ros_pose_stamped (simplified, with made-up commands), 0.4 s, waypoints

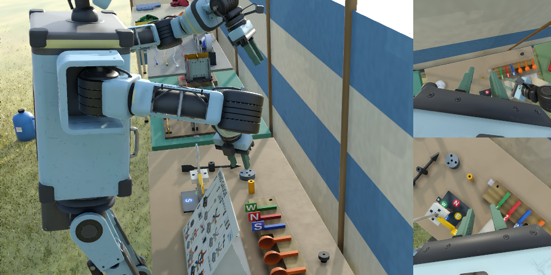R 407 -76 897, 27 24 -93, 66 -75 0, 36. L 539 74 1175, 40 -30 -87, -59 -81 1, 36. Base. Camera -75 -1459 1644, 24 88 -41, 95 -30 -7
right_pose: {position: {x: 0.4069, y: -0.0756, z: 0.8971}, orientation: {x: -0.920, y: -0.346, z: -0.170, w: 0.065}}
right_gripper: {position: 0.0362}
left_pose: {position: {x: 0.5388, y: 0.0737, z: 1.1747}, orientation: {x: 0.920, y: -0.297, z: 0.243, w: 0.084}}
left_gripper: {position: 0.0360}
base: {forward: 0.0000, left: 0.0000, turn_left: 0.000}

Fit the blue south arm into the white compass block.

right_pose: {position: {x: 0.4555, y: -0.1657, z: 0.8728}, orientation: {x: -0.975, y: -0.131, z: -0.179, w: 0.022}}
left_pose: {position: {x: 0.5388, y: 0.0736, z: 1.1745}, orientation: {x: 0.920, y: -0.297, z: 0.242, w: 0.084}}
